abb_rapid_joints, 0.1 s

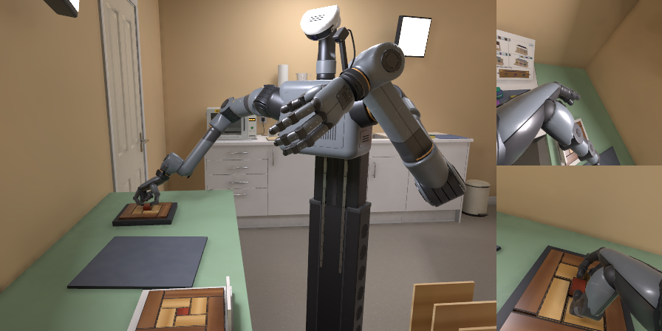R joints -50 76 -4 81 12 3 115, 288 -698 44, 29 25 -92, 55 -83 -5, 13, tips 17 25 108, 25 64 110, 6 45 63, -14 43 56. L joints 28 40 4 127 56 -86 99, 585 180 469, 25 -87 -43, -84 -42 35, 96, tips 17 13 122, 29 -106 123, 6 -107 125, -18 -107 121. Torso joints 799. Base. Camera 1163 552 524, -77 -61 -20, -62 78 0
T_ROB_R: MoveAbsJ [-49.5,75.6,-3.7,81.0,11.9,2.8,115.3], vmax, fine, tool0;
T_ROB_R: g_MoveTo 12.7;
T_ROB_R: Set_thumb [17.0,25.3,108.5];
T_ROB_R: Set_index [25.5,64.1,109.6];
T_ROB_R: Set_middle [5.6,45.0,63.3];
T_ROB_R: Set_ring [-13.5,42.6,56.5];
T_ROB_L: MoveAbsJ [28.0,40.3,3.5,127.1,56.5,-86.3,99.5], vmax, fine, tool0;
T_ROB_L: g_MoveTo 96.0;
T_ROB_L: Set_thumb [16.8,12.6,122.0];
T_ROB_L: Set_index [29.1,-106.0,123.5];
T_ROB_L: Set_middle [5.6,-106.9,124.6];
T_ROB_L: Set_ring [-18.0,-107.0,121.0];
Set_torso [798.7];
Set_base [0.0,0.0,0.0];

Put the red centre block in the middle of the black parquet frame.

T_ROB_R: MoveAbsJ [-47.5,74.6,-5.2,79.9,11.8,2.8,114.5], vmax, fine, tool0;
T_ROB_R: g_MoveTo 0.0;
T_ROB_R: Set_thumb [17.6,31.8,105.5];
T_ROB_R: Set_index [24.6,55.4,105.6];
T_ROB_R: Set_middle [5.6,45.0,63.2];
T_ROB_R: Set_ring [-13.4,42.6,56.4];
Set_base [0.1,0.0,0.0];
